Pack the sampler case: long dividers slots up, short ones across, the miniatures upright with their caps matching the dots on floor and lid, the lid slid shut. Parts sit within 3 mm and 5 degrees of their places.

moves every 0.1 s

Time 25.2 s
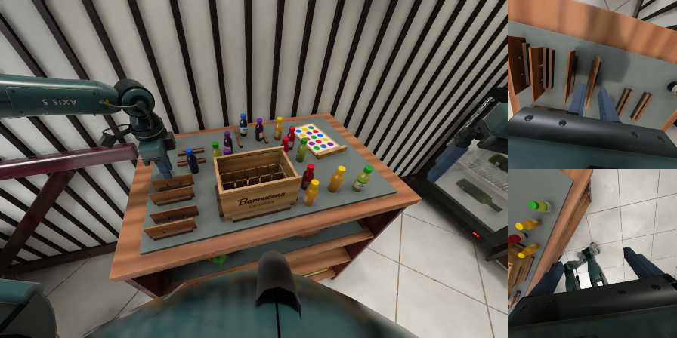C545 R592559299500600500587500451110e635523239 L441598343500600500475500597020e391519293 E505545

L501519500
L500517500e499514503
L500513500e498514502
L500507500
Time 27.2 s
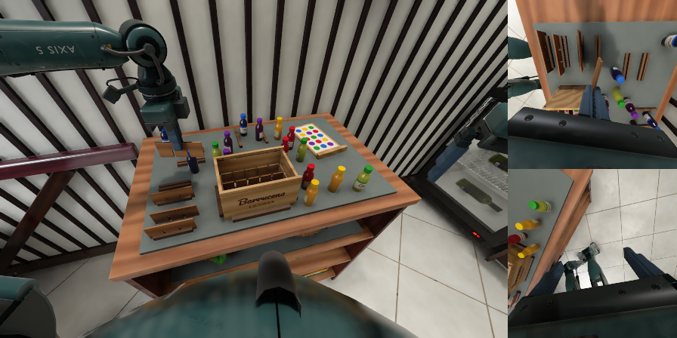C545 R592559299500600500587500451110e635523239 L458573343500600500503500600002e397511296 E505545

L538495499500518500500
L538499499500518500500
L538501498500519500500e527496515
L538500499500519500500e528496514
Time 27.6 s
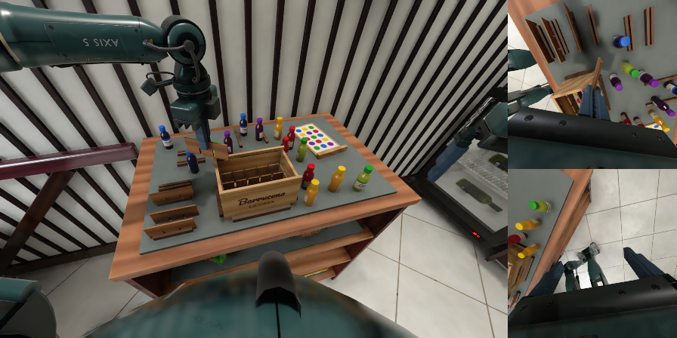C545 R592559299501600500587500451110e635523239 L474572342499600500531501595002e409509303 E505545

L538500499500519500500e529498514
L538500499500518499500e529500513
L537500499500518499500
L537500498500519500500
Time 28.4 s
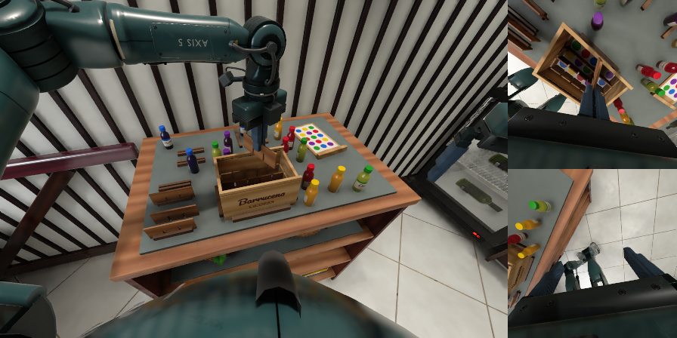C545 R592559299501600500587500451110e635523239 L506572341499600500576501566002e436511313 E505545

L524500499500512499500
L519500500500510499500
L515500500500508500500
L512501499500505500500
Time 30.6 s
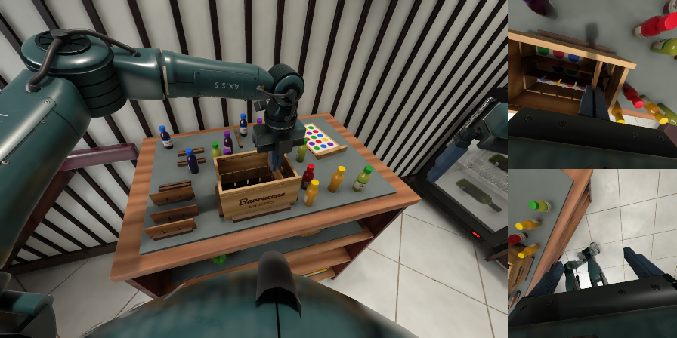C545 R592559299500600500587500451110e635523239 L515590340500600500597499525002e445521316 E505545

L500509500
L500508500
hold
L500501500
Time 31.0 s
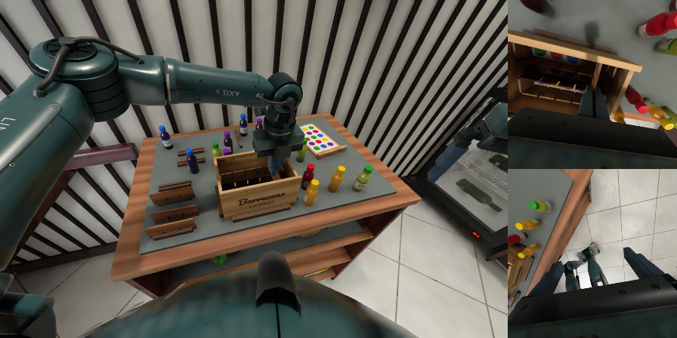C545 R592559299500600500587500451110e635523239 L515593340501600500597499525002e446523317 E505545

hold
hold
L500510500
L500520500
L500524500
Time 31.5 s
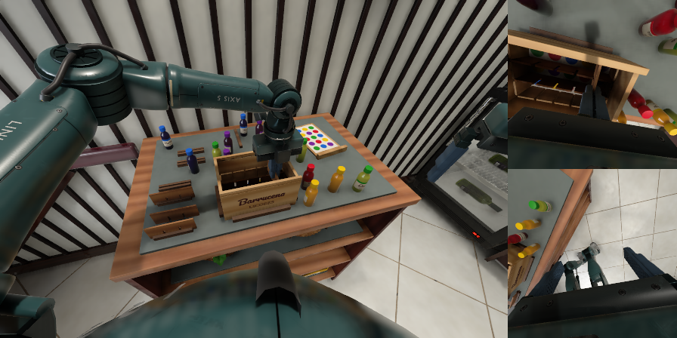C545 R592559299500600500587500451110e635523239 L515597340500600500597500525002e446525317 E505545

L500521500
L500513500
L501506500500500500510
L500502500
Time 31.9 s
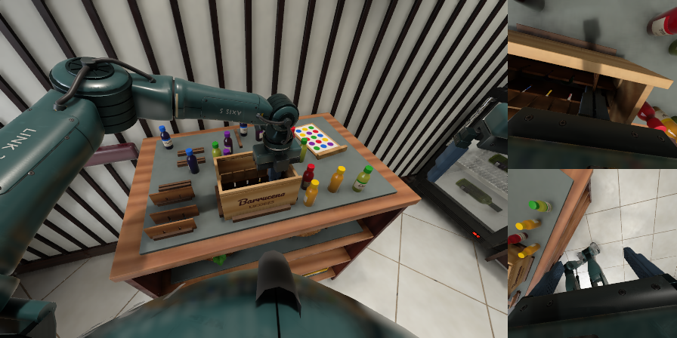C545 R592559299500600500587500451110e635523239 L516603340501600500597499525005e447529317 E505545

hold
hold
hold
hold
L500489500
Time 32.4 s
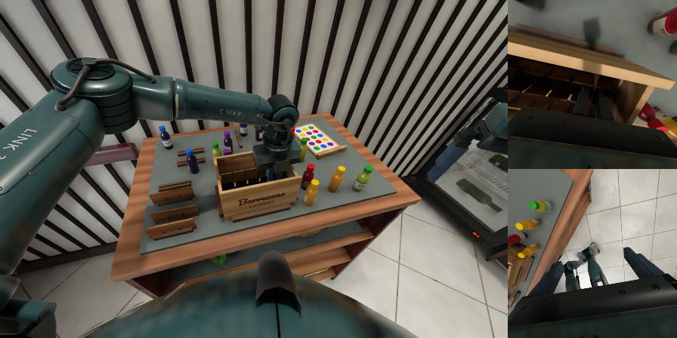C545 R592559299500600500587500451110e635523239 L515603340500600500597500525012e447529317 E505545

L500476500
L500462500
L499455499
L491464498500495500500
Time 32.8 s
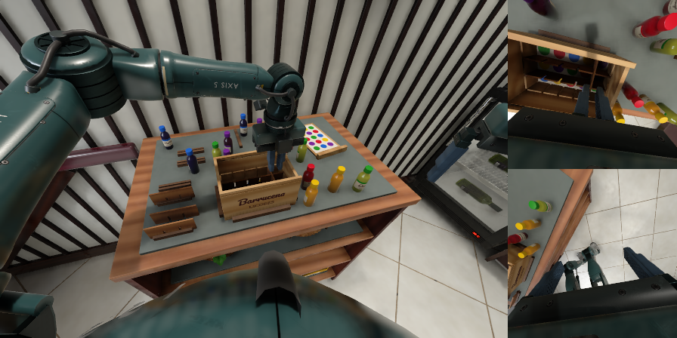C545 R592559299500600500587500451110e635523239 L515587340501600500597499526012e445521316 E505545

L483479498500489500500
L477491497500485500500e479488496
L473497497500483500512
L472500496499482500500
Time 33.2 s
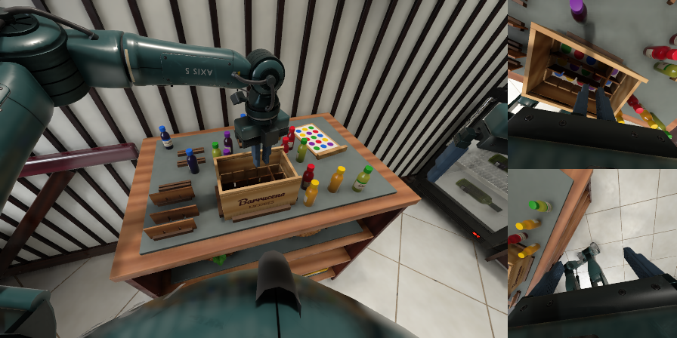C545 R592559299500600500587500451110e635523239 L504583339501600501588499548020e436516315 E505545

L471501496499482500500
L471500496500482501500
L472500497500482501500
L472500497500482500500
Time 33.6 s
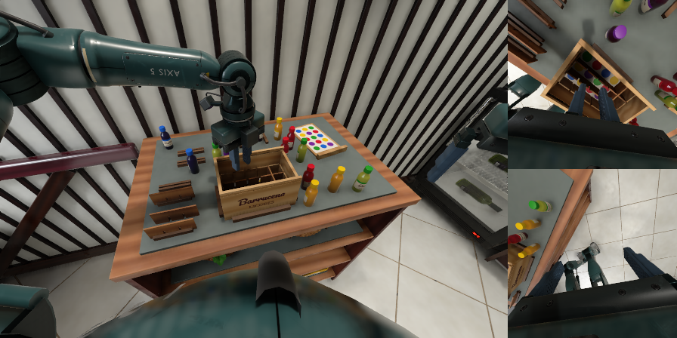C545 R592559299500600500587500451110e635523239 L492583337500600500571500570024e424515312 E505545

L471500496500482500500
L472500496500482500500
L472500496499482500500e477495488
L472500497499482500500
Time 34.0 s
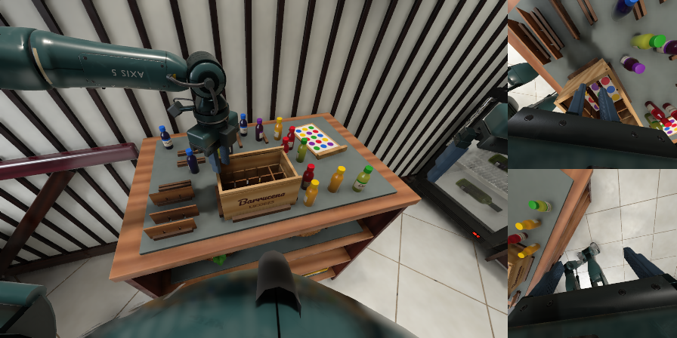C545 R592559299500600500587500451110e635523239 L479583336500600500549500587024e413513307 E505545

L472500497500482501500
L471500496500482501500
L471500496500482500500
L472500496500482500500
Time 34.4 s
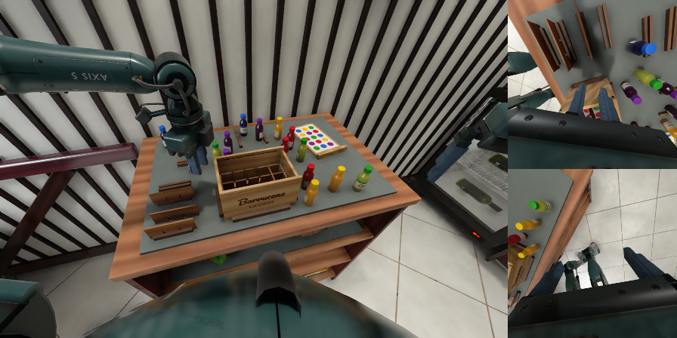C545 R592559299500600500587500451110e635523239 L467583334500600500524500597024e403513301 E505545

L472500496499482500500
L472501496499482500500
L472502497500482500500
L473504497500483501500
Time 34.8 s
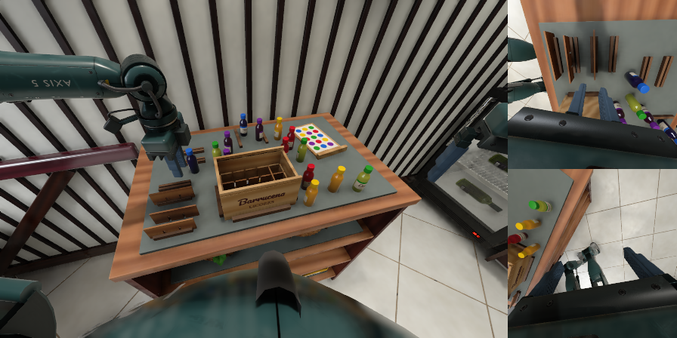C545 R592559299500600500587500451110e635523239 L455583332500600500496500600024e393515294 E505545

L475506497500485501500e484503485
L478510497500486500500e487504487
L482513497500488500500
L487517498500492500500
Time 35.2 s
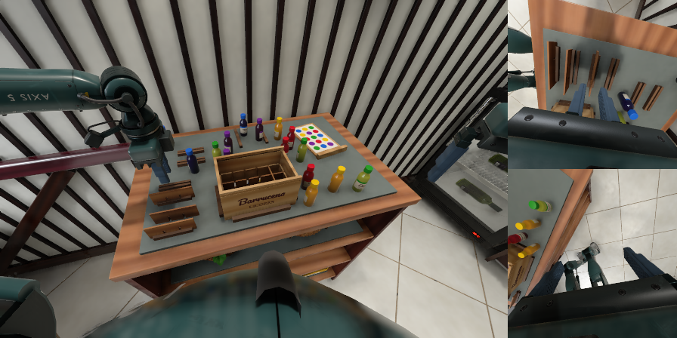C545 R592559299500600500587500451110e635523239 L446588331500600500477500597024e387517288 E505545

L492519499500496500500
L496516500500498500500
L499511500
L500505500
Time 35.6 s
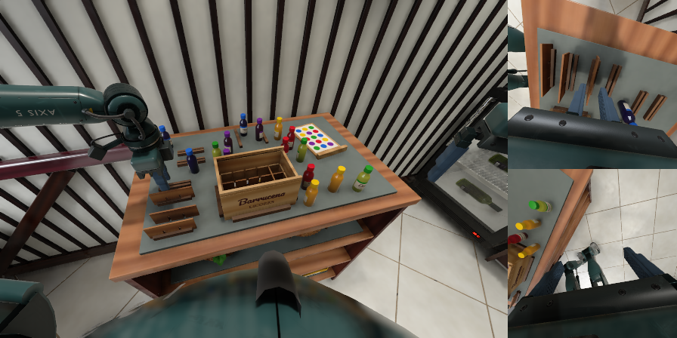C545 R592559299500600500587500451110e635523239 L444594331500600500474500597024e386520288 E505545

hold
L501500500
hold
L500501500
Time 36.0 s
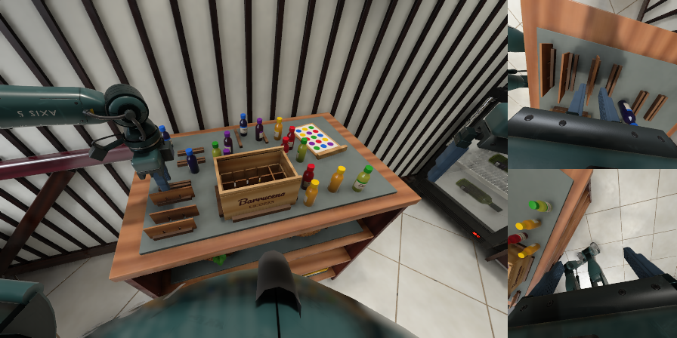C545 R592559299500600500587500451110e635523239 L445594331500600500474500597024e386520288 E505545

L501507500499500500500
L501513500499500500489
L501518500
L501519500
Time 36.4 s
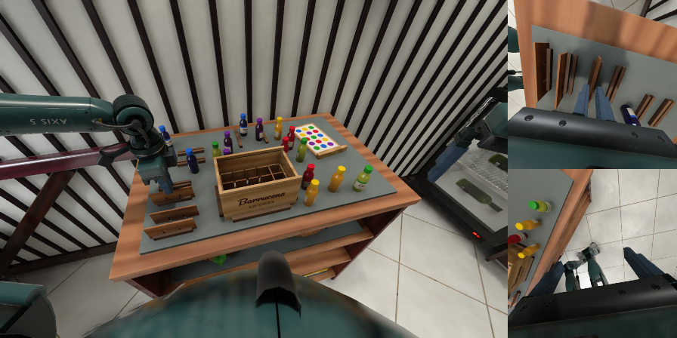C545 R592559299500600500587500451110e635523239 L445599331500600499474501597013e387522290 E505545

L500517500
L500512500
L500507500
hold
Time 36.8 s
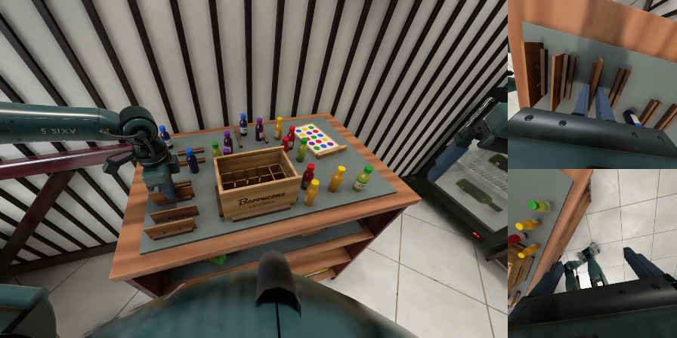C545 R592559299500600500587500451110e635523239 L445605331500600499474501597013e387524291 E505545

hold
L500499500500500500487
hold
L500500500
hold
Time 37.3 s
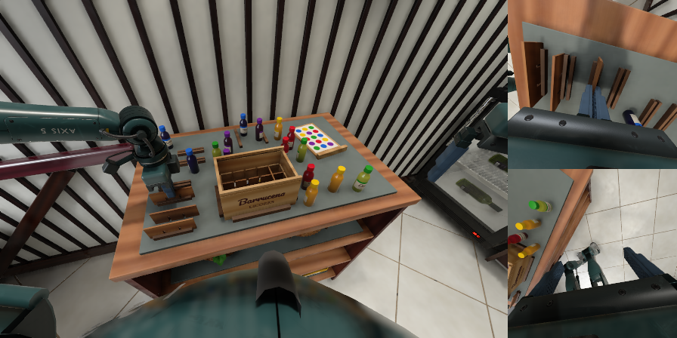C545 R592559299500600500587500451110e635523239 L445605331500600499474501597003e387524291 E505545

L500498500
L500489500e501493499
L501477500
L505463500500502500500
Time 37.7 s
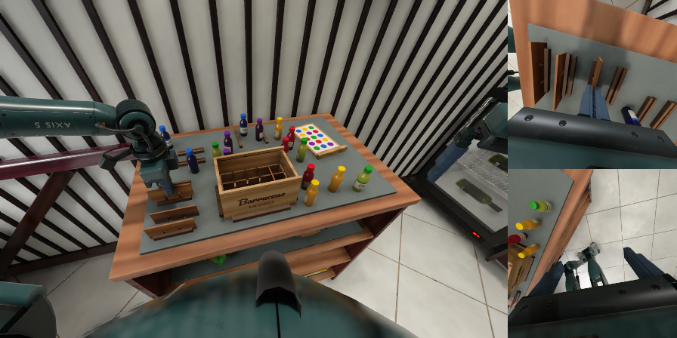C545 R592559299500600500587500451110e635523239 L445600331500600499474501597002e387522290 E505545

L509454500500506500500
L517454501500511501500
L525459503500515501500e518479511
L530469504499517500500e521481514
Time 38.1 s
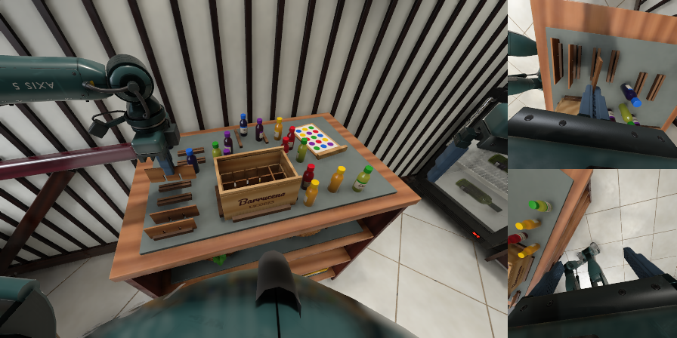C545 R592559299500600500587500451110e635523239 L451583331499600499486500599002e391514291 E505545

R500500500 L531478504499518500500
L530486504500518500500
L530490503501518499500
L531493503500518499500
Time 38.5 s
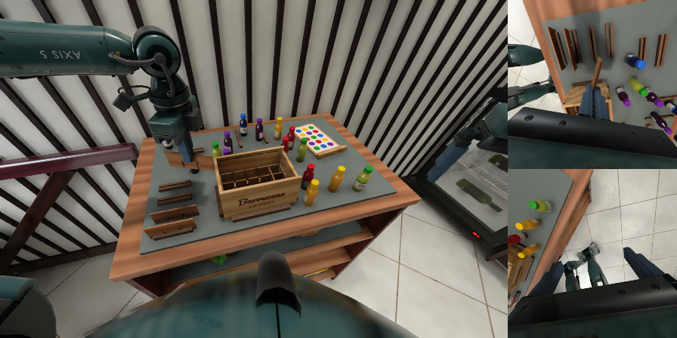C545 R592559299500600500587500451110e635523239 L465573333499600499516501599002e400510298 E505545

L531495504500518500500
L531498504500518500500
L530499504500518499500e525497513
L530499504501518499500
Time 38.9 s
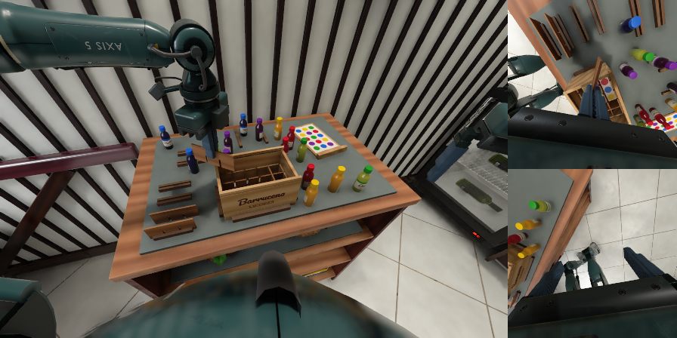C545 R592559299501600500587500451110e635523239 L479572335499600499543501590002e412509304 E505545

L530500504501518500500
L530501504500518500500
L530500504500518500500
L528500503500517500500
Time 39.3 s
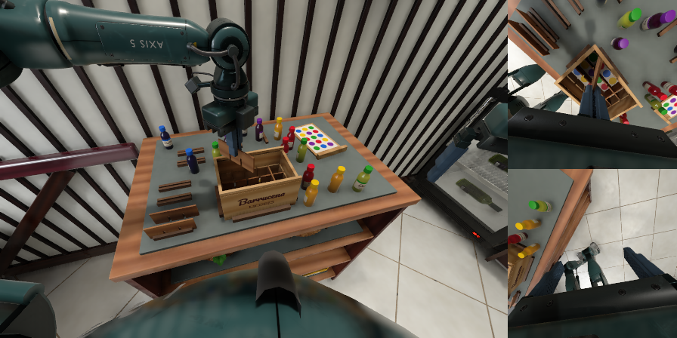C545 R592559299501600500587500451110e635523239 L492572337499600500566501575002e423509310 E505545

L526500503500515499500
L522500503500513499500
L519500502501511500500
L515500501501509500500
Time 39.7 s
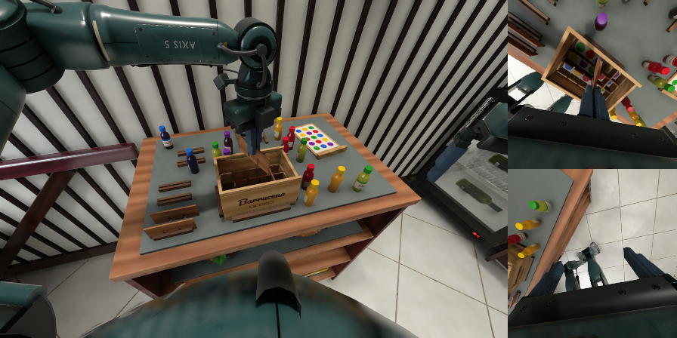C545 R592559299501600500587500451110e635523239 L502572338499600500580500560002e432511312 E505545

L512500501500507500500
L509501501500505500500
L506502501500504500500
L503505501
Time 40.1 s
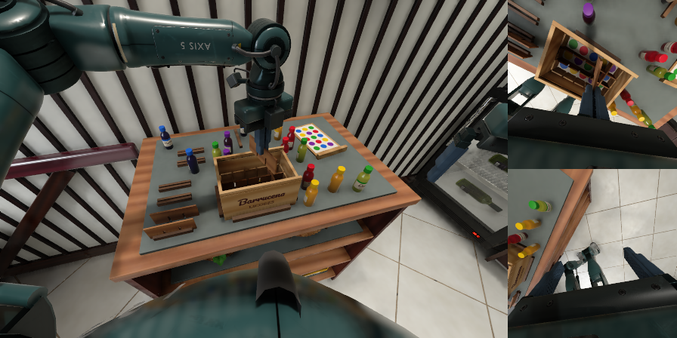C545 R592559299500600500587500451110e635523239 L506573338499600500585500553002e436512313 E505545

L501507500
L500505500
hold
hold
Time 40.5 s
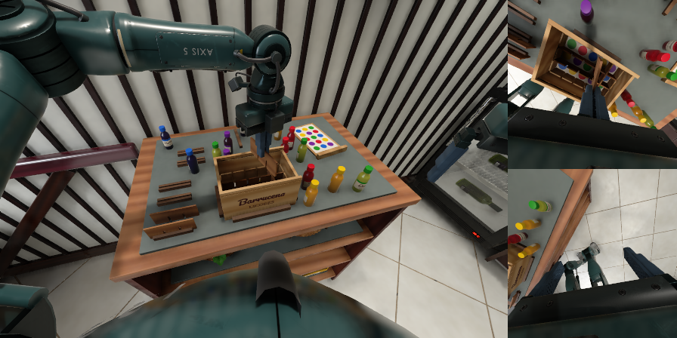C545 R592559299500600500587500451110e635523239 L507574338499600500585500552002e437513314 E505545

L500509500e501500500
L500518500499501500500
L501521499499507500500
L501520500500513500500
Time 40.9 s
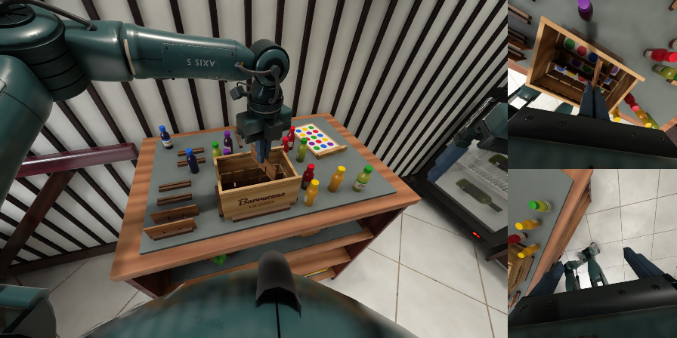C545 R592559299500600500587500451110e635523239 L507580338499600499587501549002e437515314 E505545

L500519499500515500500
L500516500500515500500
L500513500500512500500
L500510500500508500500
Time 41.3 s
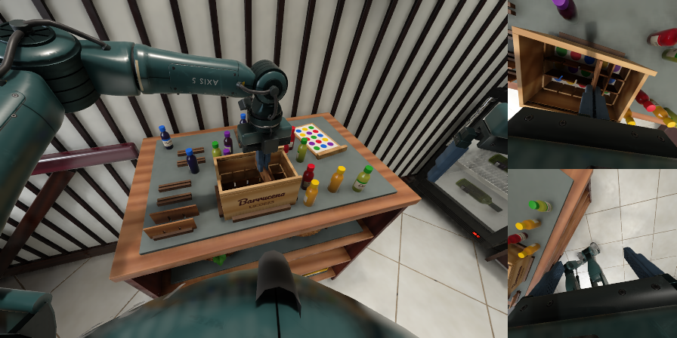C545 R592559299500600500587500451110e635523239 L507588338499600499596501529002e437519315 E505545

L500509500500504500500
L500509500500502500500
L500509500
L500508500
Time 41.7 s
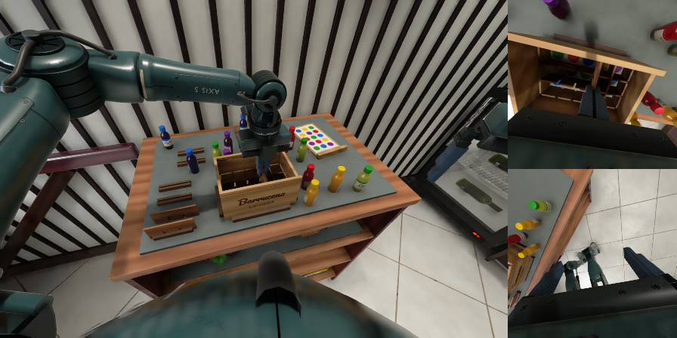C545 R592559299500600500587500451110e635523239 L507592338499600499597501525002e437521316 E505545

L500505500
hold
hold
hold
L500510500
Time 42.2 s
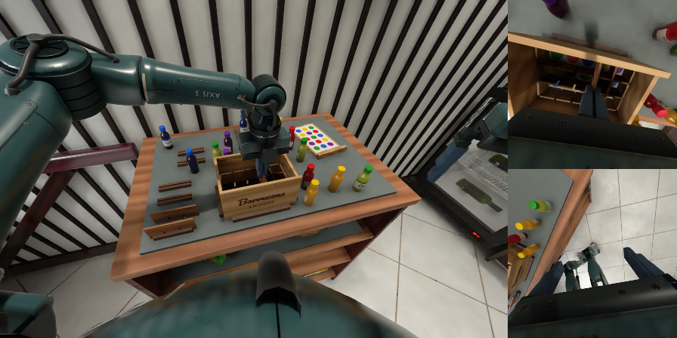C545 R592559299500600500587500451110e635523239 L507593338499600499597501525002e438522316 E505545

L500520500
L500524500501500500500
L500520500
L500513499
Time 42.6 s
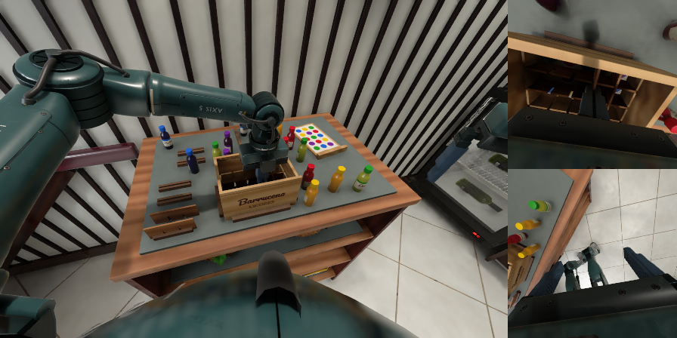C545 R592559299500600500587500451110e635523239 L507602338499600500597501525002e438526317 E505545

L500506500500500499510
L500502500
hold
hold
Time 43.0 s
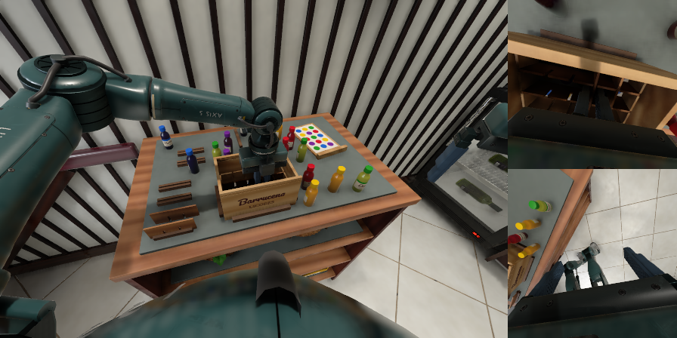C545 R592559299500600500587500451110e635523239 L507604338500600500597500525012e438528317 E505545

hold
hold
hold
hold
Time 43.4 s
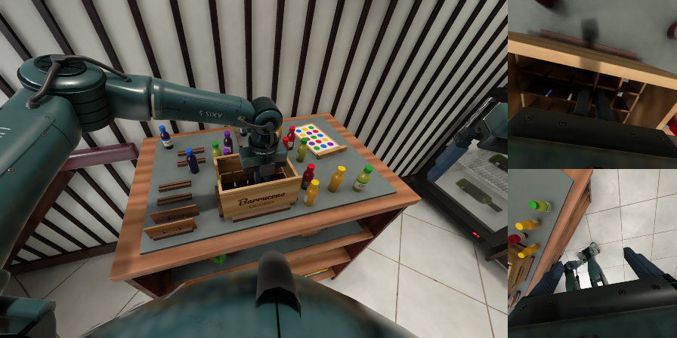C545 R592559299500600500587500451110e635523239 L507604338500600500597500525012e438528317 E505545

L500489500
L500476500
L500462500e498478496
L499456499500499500500
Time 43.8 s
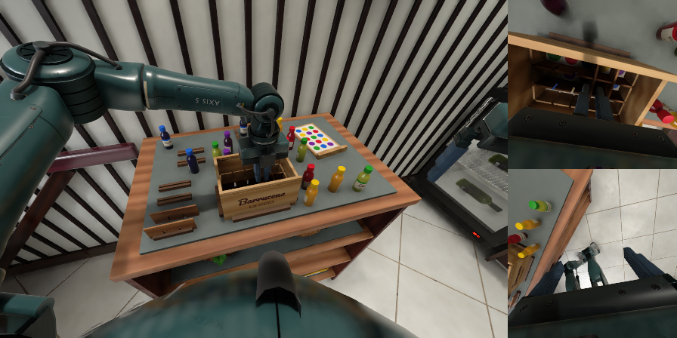C545 R592559299500600500587500451110e635523239 L507594338500600500597500525012e437522316 E505545

L494463495500495500500
L487478492500490501500
L481490490499485500500
L479497488499483500512
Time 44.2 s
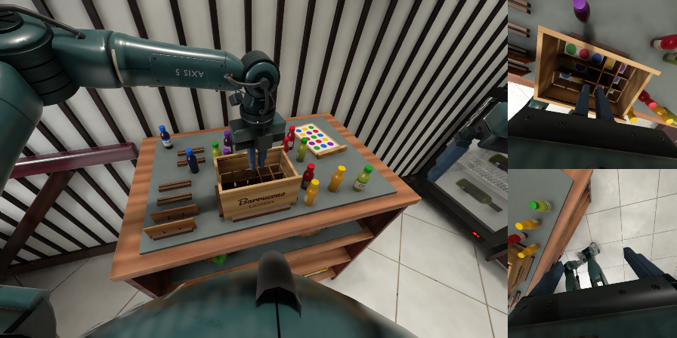C545 R592559299500600500587500451110e635523239 L502583335500600500592500538012e431515314 E505545

L478500488500482500500
L478500488500482500500
L478500487500482500500
L478500487500482500500
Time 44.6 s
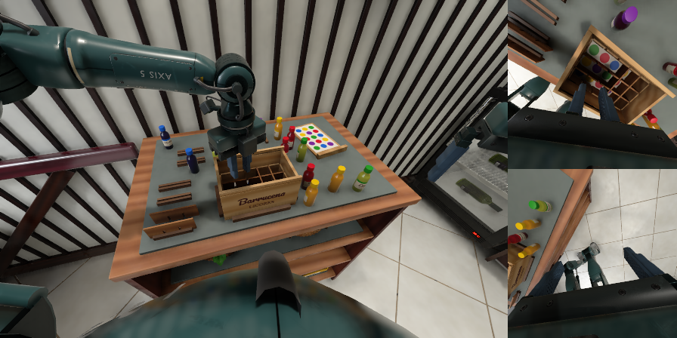C545 R592559299500600500587500451110e635523239 L492582329500600500578500562024e421513310 E505545

L478501488500482500500e479494490
L478501488499482500500
L477500487499482501500
L477500487500482501500
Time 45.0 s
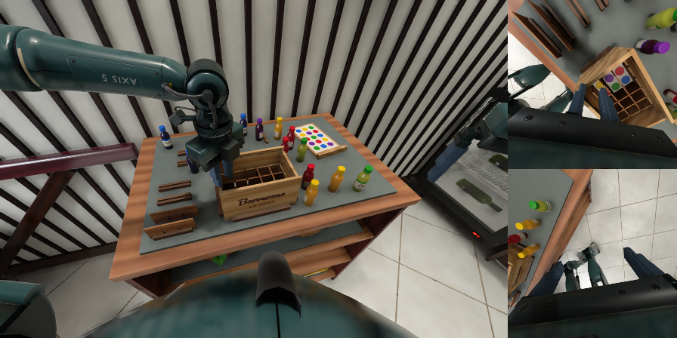C545 R592559299500600500587500451110e635523239 L482583324500600500558500581024e411512306 E505545

L478500488500482500500
L478500488500482500500
L478500488500482500500
L478500487499482500500
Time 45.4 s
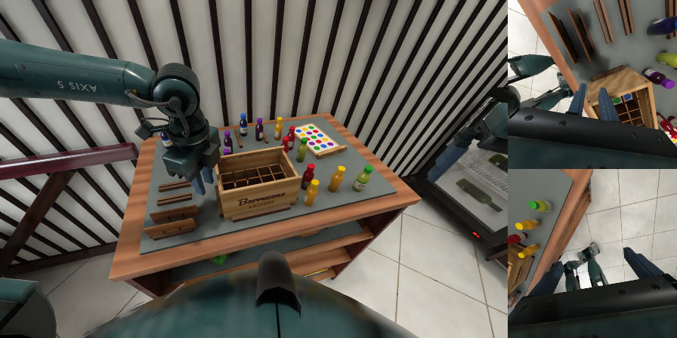C545 R592559299500600500587500451110e635523239 L473583318500600500534500594024e402512300 E505545

L477500487499482500500e479499483
L477500488500482500500
L478501487500482500500
L478502487500483501500
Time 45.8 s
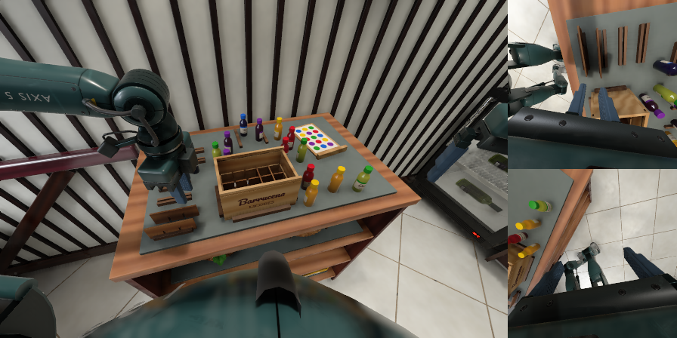C545 R592559299500600500587500451110e635523239 L463583313500600500507500600024e392513292 E505545

L479504489500484501500
L481506490500484500500
L483510490500486500500
L485514491499488500500
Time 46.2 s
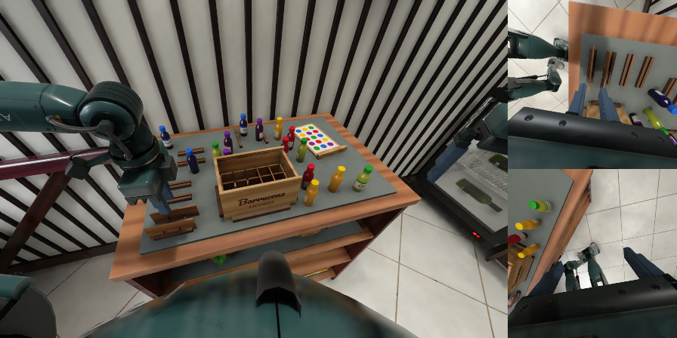C545 R592559299500600500587500451110e635523239 L454586308500600500483500599024e384516285 E505545

L489517494499492500500
L494518497500495500500
L498515499
L499511500e502500502
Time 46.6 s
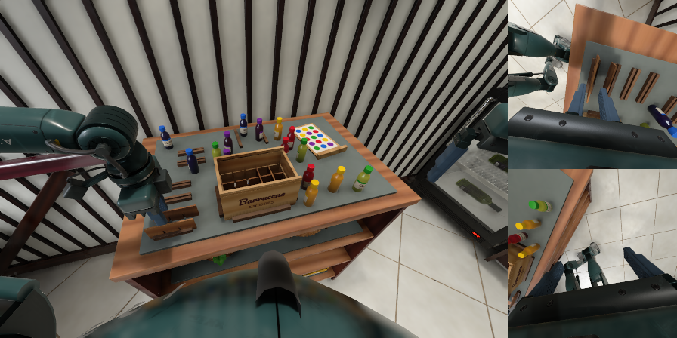C545 R592559299500600500587500451110e635523239 L451593306500600500475500597024e382521283 E505545

L500506500
hold
hold
L500506500
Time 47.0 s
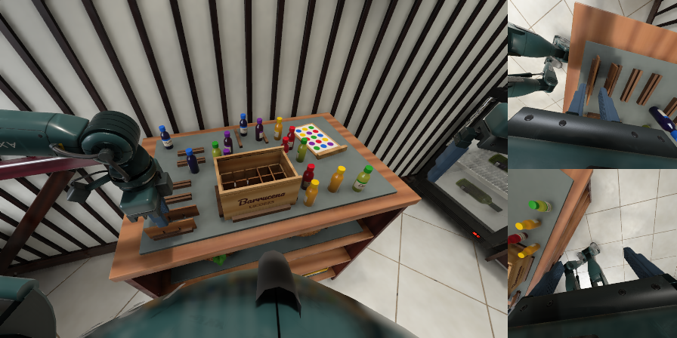C545 R592559299500600500587500451110e635523239 L451594306500600500475500597024e382520283 E505545

L501514500500500500489
L501519500
L500519500
L500516500
